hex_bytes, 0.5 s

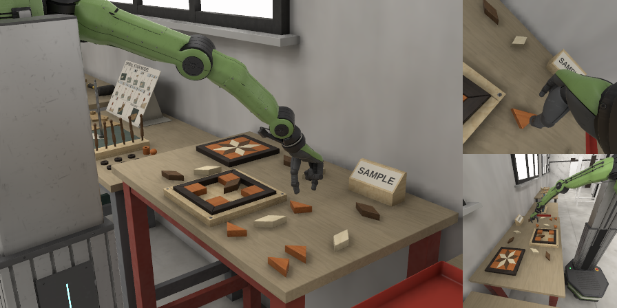R 188 619 1396, -3 98 -18, 80 13 59, 33, tips 15 14 124, 15 80 125, 6 43 74, -10 41 65. Base. Camera 683, -1 34 94, 100 4 0

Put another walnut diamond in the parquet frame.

806808806800800800A938008008008008008008008008008008008000C579198B
